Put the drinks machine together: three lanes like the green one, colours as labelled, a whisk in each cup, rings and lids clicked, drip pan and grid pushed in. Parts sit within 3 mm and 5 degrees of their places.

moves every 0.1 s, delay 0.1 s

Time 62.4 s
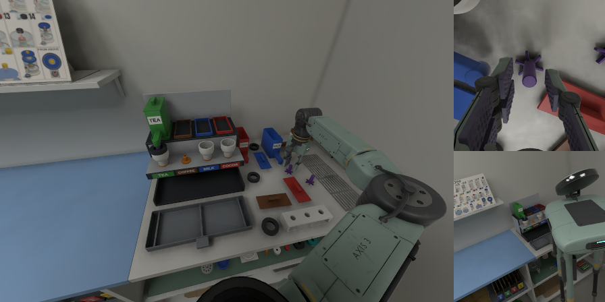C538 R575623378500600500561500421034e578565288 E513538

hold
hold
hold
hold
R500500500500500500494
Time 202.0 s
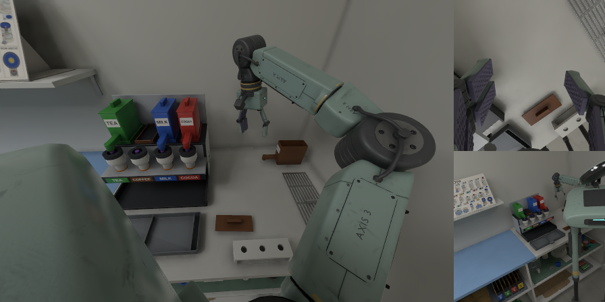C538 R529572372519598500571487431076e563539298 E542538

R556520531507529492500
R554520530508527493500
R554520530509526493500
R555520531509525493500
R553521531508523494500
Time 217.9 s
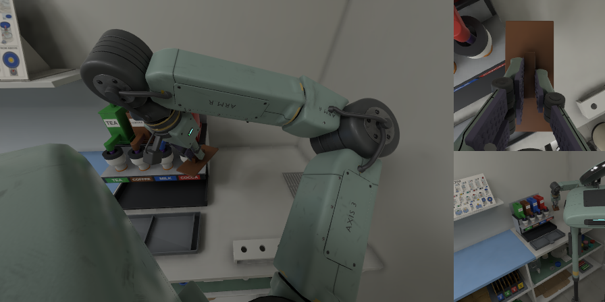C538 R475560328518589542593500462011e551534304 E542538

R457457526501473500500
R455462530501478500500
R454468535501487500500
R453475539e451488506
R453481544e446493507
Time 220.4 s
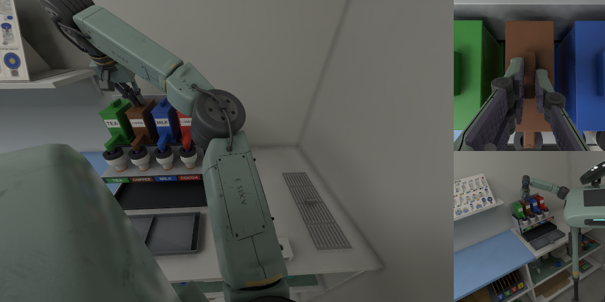C538 R420544380497587548600501505011e493534315 E542538

R500513501
R500508501
R500503501
R500502500
R500501500
hold
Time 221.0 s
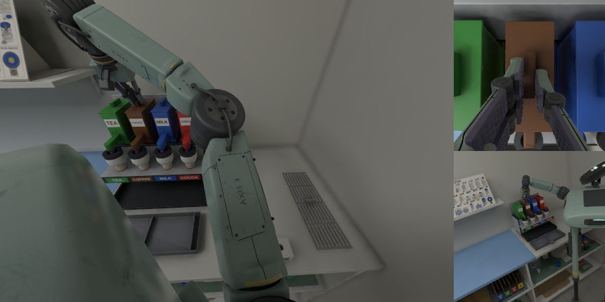C538 R420544380497588548600501505011e493534314 E542538

hold
R500501500499500499516
hold
hold
hold
hold
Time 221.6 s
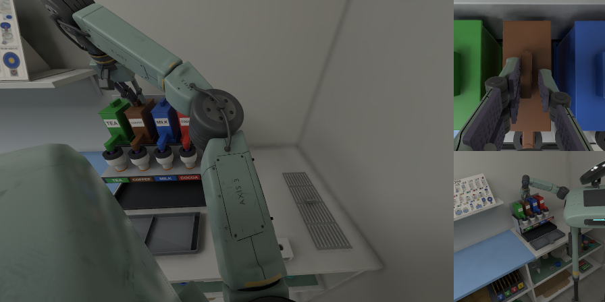C538 R420544379498588547600500505027e492534314 E542538

hold
R500501500
R500491500
R500481498500500500503
R501480486
R503490472
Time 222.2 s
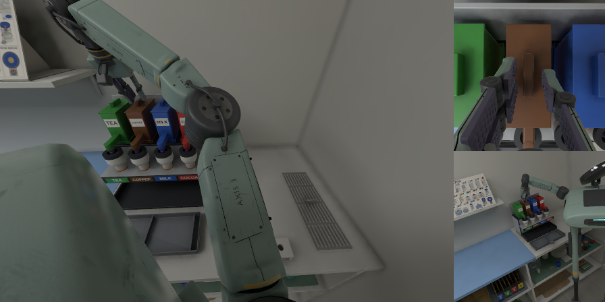C538 R420539378498588547600500504028e490531311 E542538

R505502458
R507513447
R507524443e533506508
R508532445e527511510
R507540450
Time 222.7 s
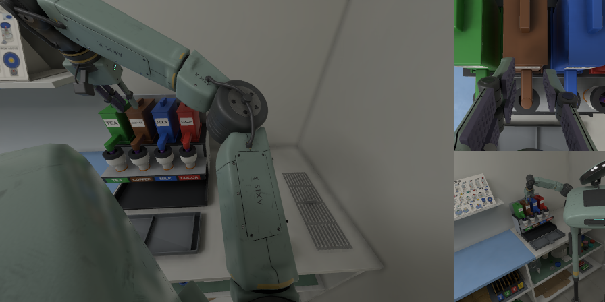C538 R423544354498587548600500505030e506532315 E542538

R507544452497500499500
R507548454494500499500
R507550456491500499500
R507551458488500500500
R506552459487500500500e504529513
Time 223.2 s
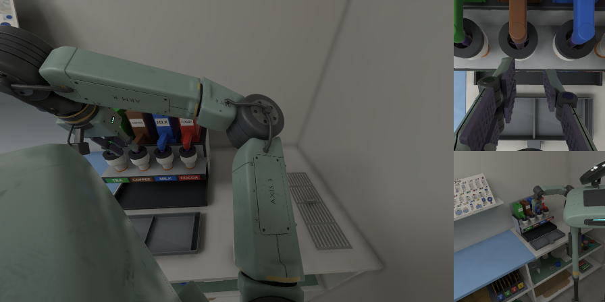C538 R426565332498590543600500505030e512538318 E542538

R506554459486500499500e502530513
R506553460486500499500e506516506
R506553461486500499500e508513505
R507554462487500499500
R506553464488500499500
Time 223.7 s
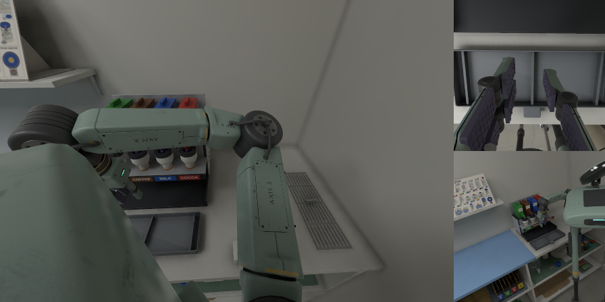C538 R430596309499598520600500505030e516551324 E542538

R506551468490500500500
R504541477493500500500
R503531487496500500500
R501516495498500500500
R500505499
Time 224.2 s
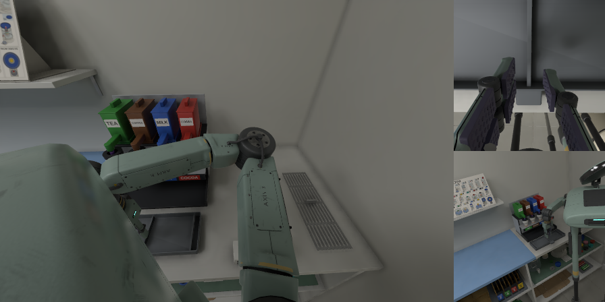C538 R432617297500600508600500505030e516562327 E542538

hold
hold
R500508500
R500517500
R500521500
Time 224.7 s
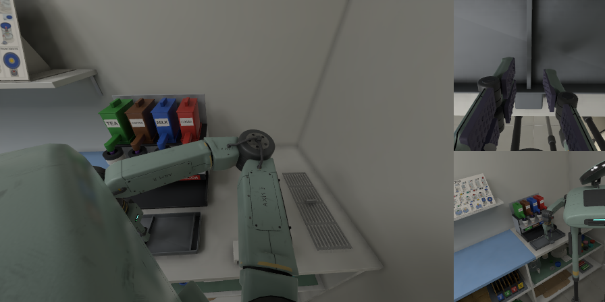C538 R432621297500600507600500505030e516564327 E542538

R500519500
R500517500
R500515500
R500509501
R500503500
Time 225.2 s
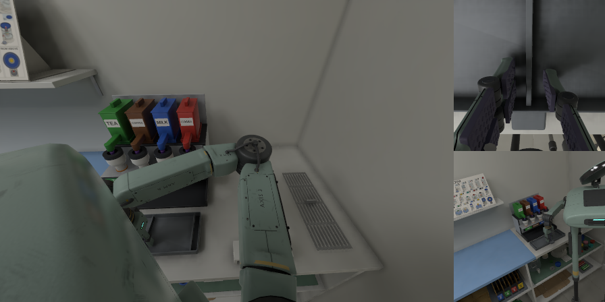C538 R432629297500600507600500505030e515567327 E542538

hold
R500500500500500500470
hold
hold
hold
hold
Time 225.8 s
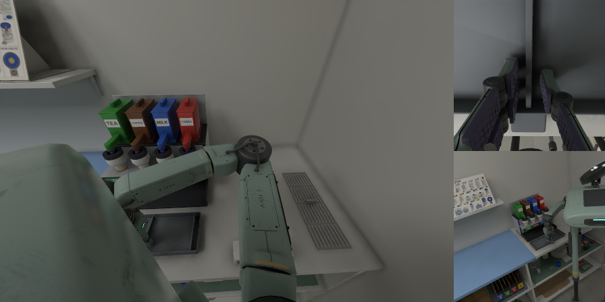C538 R432630297500600507600500505019e516567328 E542538

hold
hold
hold
hold
hold
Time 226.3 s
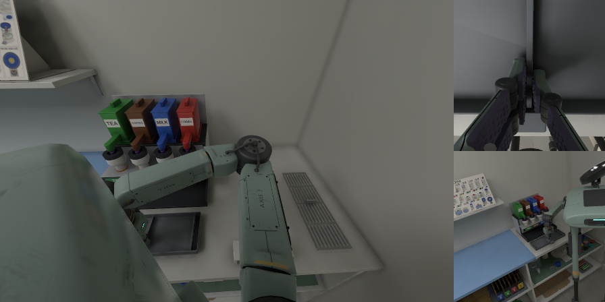C538 R432630297500600507600500505006e516567328 E542538

hold
hold
R500488501
R501475505
R502467518
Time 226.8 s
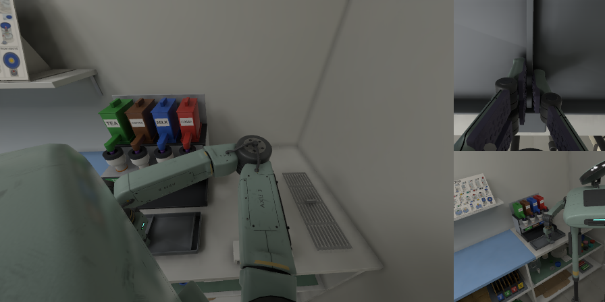C538 R432627297500600507600500505006e516565327 E542538

R502465531e513490497
R502473542
R501482549500501500500
R501493547
R500501538
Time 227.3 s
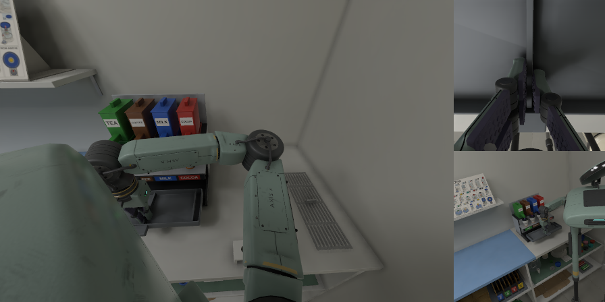C538 R433613314500600506600500505005e522562326 E542538

R500509523
R500513510
R500509502
hold
hold
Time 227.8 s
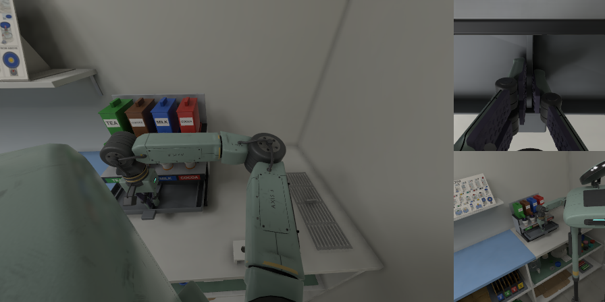C538 R433617325500600506600500504005e523565326 E542538

R500504499
R500508500
R500510500
R500511500
R500512500
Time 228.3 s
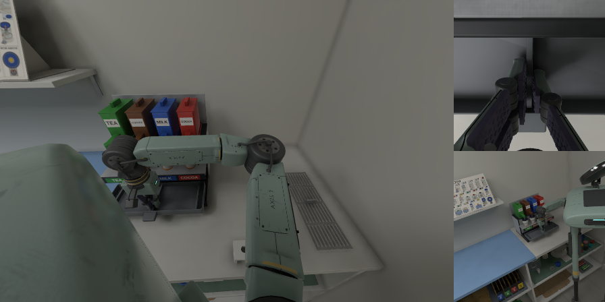C538 R433621325500600506600500504005e523567327 E542538

R500512500
R500511500
R500510499
R500506500
hold
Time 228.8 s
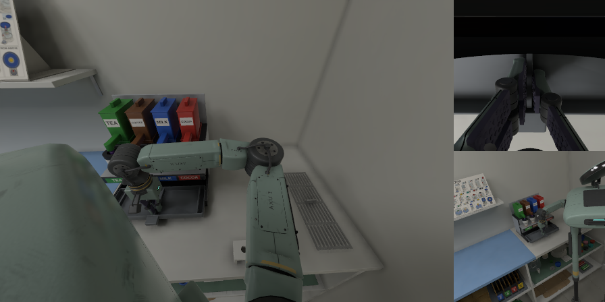C538 R433627325500600507600500504006e524569327 E542538

R500500500500499500500
hold
R500501500500500500516
hold
hold
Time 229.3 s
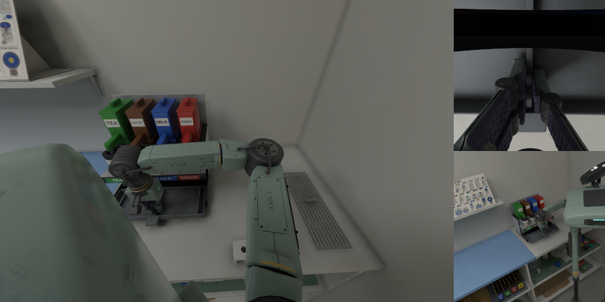C538 R433627325500600507600500504010e524570327 E542538

hold
R500497500
R500486500
R502473500
R511468499
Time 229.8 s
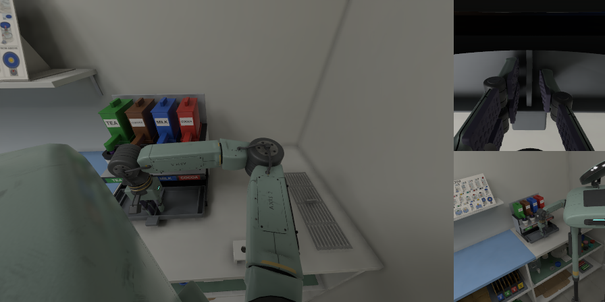C538 R433623325500600507600500504022e524567326 E542538

R523470497500500500508
R540475495500504500500e537493490
R553480495500508499500
R559486495499512498500e554489479
R562489495499516498500e557476469
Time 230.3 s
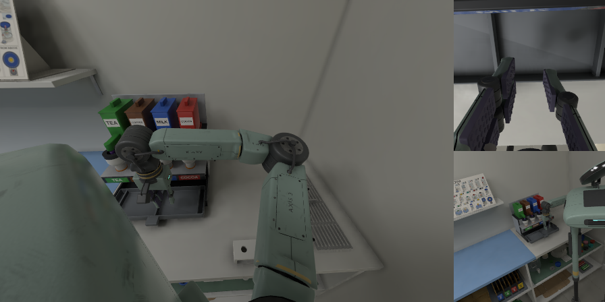C538 R452609323500600507600500497030e544561319 E542538

R561493497499518498500e554481466
R564495499499520497500
R564497502499521497500
R562498504500522497500
R562500506501523496500
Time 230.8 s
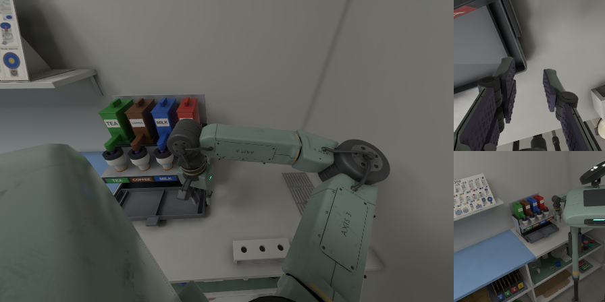C538 R485607322506600505593497463030e571557300 E542538

R563501508501524496500
R562502508501523496500e531485450
R563502509502524496500e526482449
R563501509502524496500e522490453
R562502509503524497500
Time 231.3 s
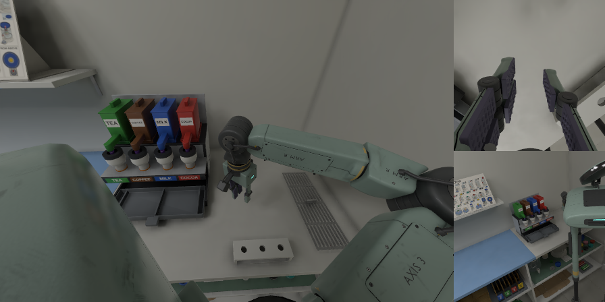C538 R518607326514599504568493427030e588553274 E542538

R562503509503523496500
R563502509503523496500
R562502509503522496500
R562503510504520496500
R561504510504519496500
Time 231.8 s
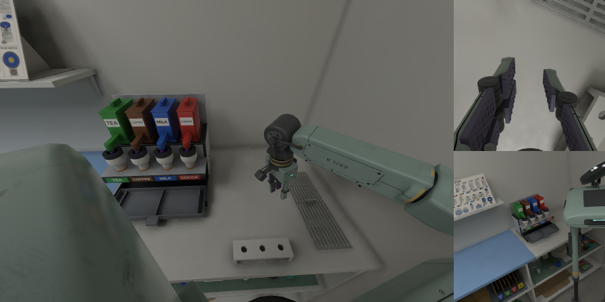C538 R551608330520598502533495406030e594553257 E542538

R561506509504518497500
R558509509503515497500
R549513508503511497500
R532517505502507498500
R515518503501504499500
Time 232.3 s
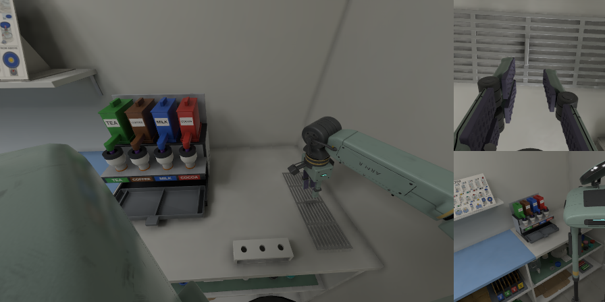C538 R578612334525597501507499400030e596556250 E542538

R504513502501501499500
hold
hold
hold
R498512501
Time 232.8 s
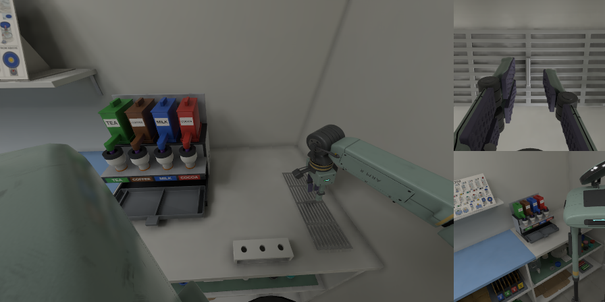C538 R582617335526597501504500400030e597558249 E542538

R497524501
R498527501
R499524500
R500514500
hold
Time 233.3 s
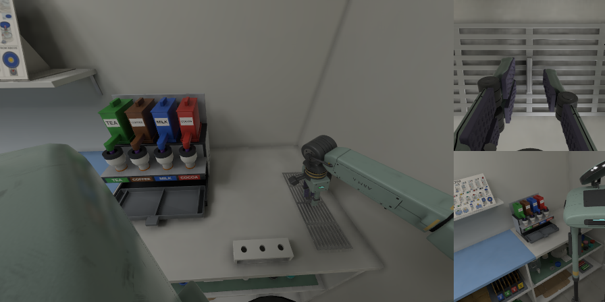C538 R581627335526597501504500400030e597563250 E542538

hold
R500500499500500500470
hold
R500500500
hold
